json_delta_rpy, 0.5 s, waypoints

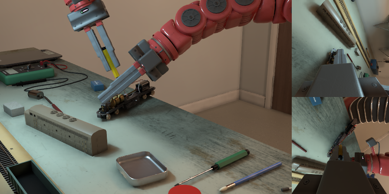R 593 -257 946, -21 39 -90, -76 51 40, 10. L 654 -185 899, 79 -22 -57, 43 -45 78, 0. Camera 991 447 1140, -54 -78 -32, -82 58 -3

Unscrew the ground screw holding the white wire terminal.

{"right": {"rotation": {"roll": 2.1, "pitch": -4.9, "yaw": 10.4}, "grip": 0.01}, "left": {"position": {"x": 0.2, "y": 0.3, "z": -2.0}, "rotation": {"roll": -0.4, "pitch": 0.4, "yaw": 0.0}}}
